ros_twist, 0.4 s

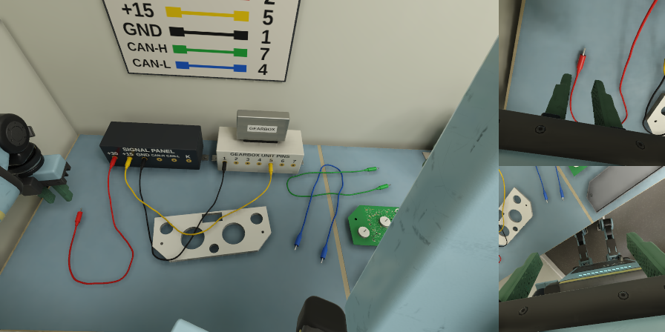R 364 28 439, 0 0 -100, 0 -100 0, 110. L 267 729 109, 1 0 -100, 51 -86 0, 28. Base. Camera 118 225 662, 58 18 -79, 36 -93 5

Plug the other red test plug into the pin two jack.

right_twist: {linear: {x: 0.000, y: 0.000, z: 0.000}, angular: {x: 0.00, y: 0.00, z: 0.00}}
right_gripper: {position: 0.110}
left_twist: {linear: {x: -0.008, y: -0.003, z: -0.199}, angular: {x: 0.00, y: 0.00, z: -0.09}}
left_gripper: {position: 0.028}
cmd_vel: {linear: {x: 0.000, y: 0.000}, angular: {z: 0.000}}
